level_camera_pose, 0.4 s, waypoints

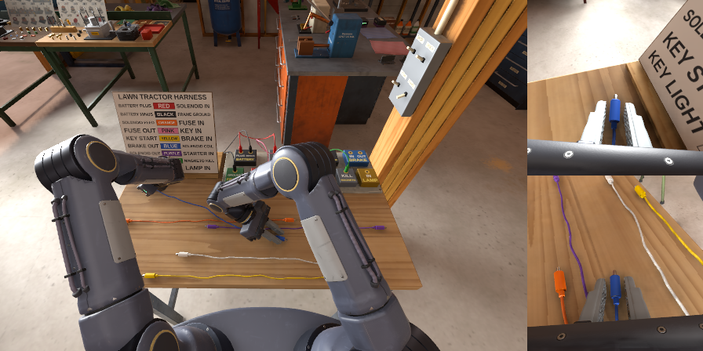R 47 676 335, 74 64 -22, -29 0 -96, 22. L -445 677 545, -71 65 28, 36 0 93, 22. Base. Head 0 49. Camera 692, 0 75 66, 100 0 0
R512669334574564478471500404022 L389669386429565528536500593022 B500500500 E500500

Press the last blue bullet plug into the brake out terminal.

R512669334574564478471500404000 L389669386429565528536500593000 E499500
